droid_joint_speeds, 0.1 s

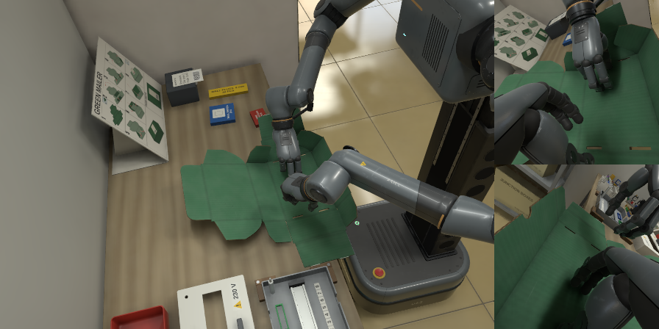R joints 25 44 -59 107 62 -48 -32, 434 -39 819, 0 1 -100, 12 99 1, 50, tips 17 12 123, 26 79 124, 6 79 124, -13 41 67. L joints 14 57 -42 121 58 -51 -9, 449 133 888, -6 -2 -100, -52 86 2, 42, tips 17 -19 124, 26 -77 125, 6 -78 124, -13 -41 66. Torso joints 752. Base. Camera 607 726 1776, -3 -65 -76, -98 19 -12

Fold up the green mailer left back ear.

[0.01, -0.01, 0.00, -0.02, 0.01, 0.00, -0.01, 0.51, -0.001, 0.016, 0.007, 0.000, 0.000, 0.000, 0.000, 0.000, 0.000, 0.000, 0.000, 0.000, -0.16, 0.09, 0.22, 0.00, -0.18, -0.07, 0.59, 0.50, 0.000, 0.000, 0.000, 0.000, 0.000, 0.000, 0.000, 0.000, 0.000, 0.000, -0.010, 0.001, 0.000, 0.000, 0.000, 0.00]
